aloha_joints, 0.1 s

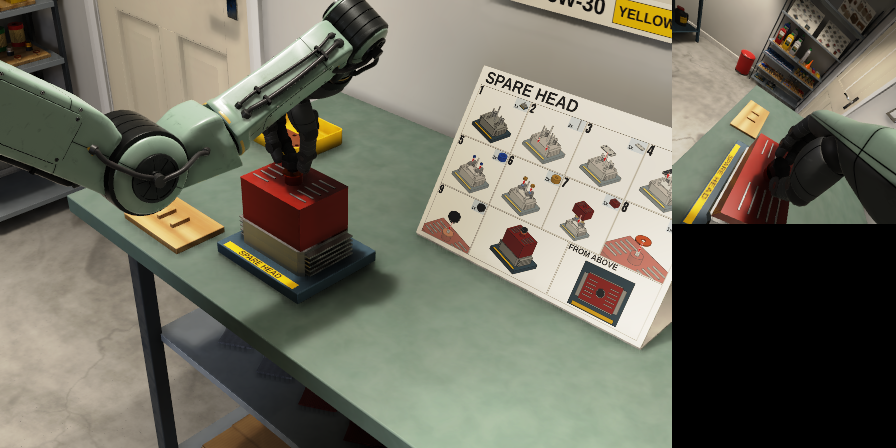R joints 13 43 67 38 -104 -76, 720 -19 187, 1 0 -100, 27 96 0, 30, tips 20 31 149, 31 80 150, 8 80 150, -13 49 79. Torso joints 752. Base. Camera -167 -759 785, 68 51 -53, 59 -80 0
[0.224, 0.752, 1.168, 0.668, -1.810, -1.324, 0.26, 0.020, 0.031, 0.149, 0.031, 0.080, 0.150, 0.008, 0.080, 0.150, -0.013, 0.049, 0.079, 0.752, 0.000, 0.000, 0.000]

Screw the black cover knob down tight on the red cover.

[0.225, 0.773, 1.127, 0.674, -1.831, -1.367, 0.12, 0.021, 0.045, 0.145, 0.030, 0.073, 0.148, 0.008, 0.074, 0.148, -0.013, 0.049, 0.076, 0.752, 0.000, 0.000, 0.000]
